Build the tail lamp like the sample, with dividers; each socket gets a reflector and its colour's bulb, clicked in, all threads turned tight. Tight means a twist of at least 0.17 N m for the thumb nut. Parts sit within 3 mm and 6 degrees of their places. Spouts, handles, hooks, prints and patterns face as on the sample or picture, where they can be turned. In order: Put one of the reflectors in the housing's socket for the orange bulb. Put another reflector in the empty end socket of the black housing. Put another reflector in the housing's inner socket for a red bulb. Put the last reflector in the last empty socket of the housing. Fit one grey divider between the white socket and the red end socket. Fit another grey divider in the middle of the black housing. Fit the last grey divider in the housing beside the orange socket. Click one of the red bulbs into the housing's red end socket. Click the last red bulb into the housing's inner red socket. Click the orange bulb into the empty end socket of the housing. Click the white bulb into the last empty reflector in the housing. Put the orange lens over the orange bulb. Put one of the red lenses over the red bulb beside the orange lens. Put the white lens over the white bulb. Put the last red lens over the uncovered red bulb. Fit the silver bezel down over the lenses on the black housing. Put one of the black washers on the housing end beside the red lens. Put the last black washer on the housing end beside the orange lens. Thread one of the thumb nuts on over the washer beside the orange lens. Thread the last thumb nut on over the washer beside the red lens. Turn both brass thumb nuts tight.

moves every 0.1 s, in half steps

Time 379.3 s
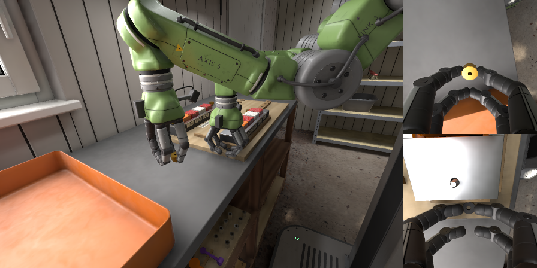C524 R514575375500600500583500445013t519484631i518513631m482513631r482487631e587507401 L478554338500600500557500418017t518516646i518483647m482495643r482506643e551516336

Rt500504500i500495500m500495500r500505500
Rt500499500i500500499m500495500r500505500
Rt500499499i500500499m500495500r500505500
Rm500495500r500505500
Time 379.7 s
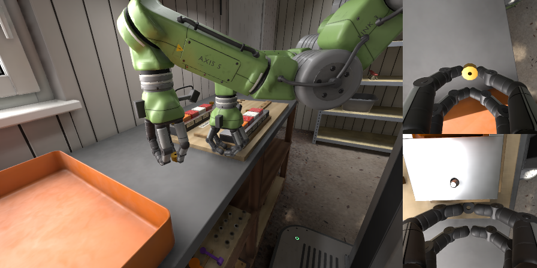C524 R514575375500600500583500445013t519484631i518513631m482508631r482492631e587507401 L478554338500600500557500418017t518516646i518483647m482495643r482506643e551516336

R503500500t500502499i500497499m500499499r500501499
Rt500505498i500494497m500497497r500504497
Rt500506498i500493497m500496496
hold
Rm500496498
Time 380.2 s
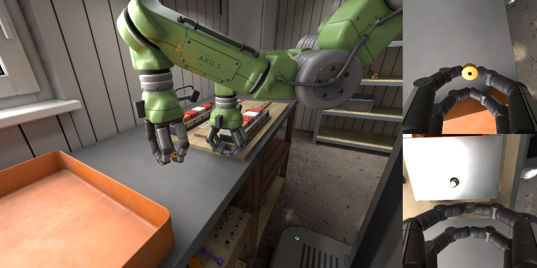C524 R514575374500600500583500445012t519485631i518513631m482506629r482494630e587507401 L478554338500600500557500418017t518516646i518483647m482495643r482506643e551516336

hold
hold
R503488500
R503476503
R503454505
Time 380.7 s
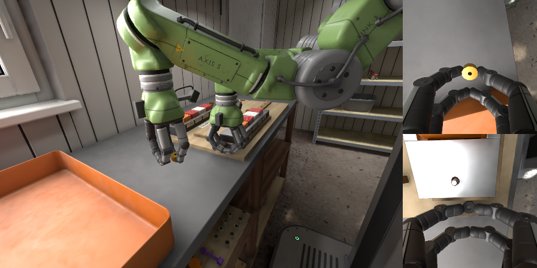C524 R514573375500600500583500445012t519485631i518513631m482506629r482494630e587507401 L478554338500600500557500418017t518516646i518483647m482495643r482506643e551516336

R504436511
R509436526500502500500
R513450540
R511480533
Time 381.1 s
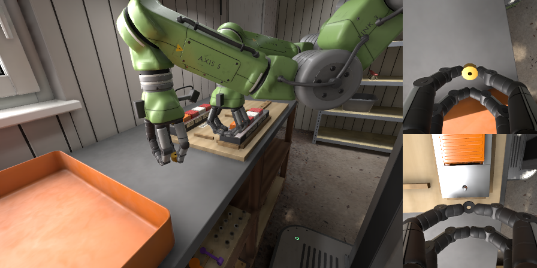C524 R515561378500600500583500444012t519485631i518513631m482506629r482494630e589506404 L478554338500600500557500418017t518516646i518483647m482495643r482506643e551516336

R504506517
R503512505
hold
hold
